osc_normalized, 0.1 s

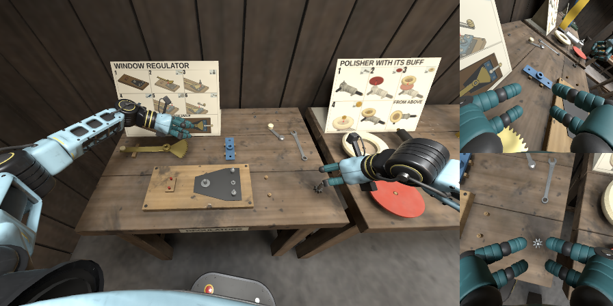R 467 -243 918, 43 20 -88, 41 -91 0, 23, tips 19 -19 109, 19 20 109, -19 20 109, -19 -20 109. L 583 229 911, 27 -85 -46, -74 -48 47, 38, tips 19 28 112, 19 -27 111, -19 -27 111, -19 27 111. Base. Camera 129 13 1370, 62 10 -77, 17 -99 0

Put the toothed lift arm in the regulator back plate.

[0.000, 0.000, 0.000, 0.000, 0.000, 0.000, 0.59, 0.000, 0.000, 0.000, 0.000, 0.000, 0.000, 0.000, 0.000, 0.000, 0.000, 0.000, 0.000, -0.037, 0.104, -0.018, 0.213, -0.052, -0.126, 0.31, 0.000, 0.000, 0.000, 0.000, 0.000, 0.000, 0.000, 0.000, 0.000, 0.000, 0.000, 0.000, 0.000, 0.000, 0.000]
